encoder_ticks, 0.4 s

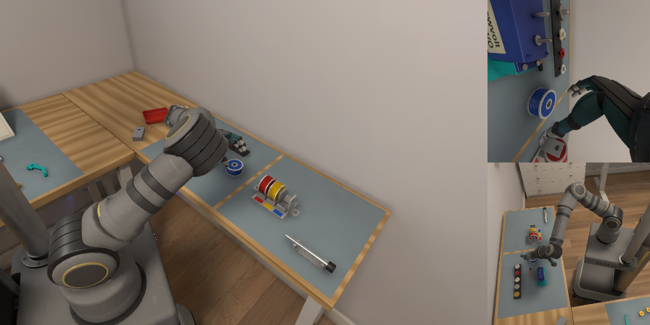R joints 3 52 68 107 70 -80 -120, 469 260 60, 36 -58 -74, 85 53 0, 75, tips 13 -5 105, 18 83 105, 3 83 105. Torso joints 461. Base. Camera 163 -351 629, 37 66 -66, 89 -44 6
2085,2645,2826,3261,2839,1136,679,75,13,-5,105,18,83,105,3,83,105,461,0,0,2048

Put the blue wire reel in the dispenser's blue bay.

2067,2648,2808,3262,2826,1123,681,75,13,-5,105,17,83,105,3,83,105,461,0,0,2048
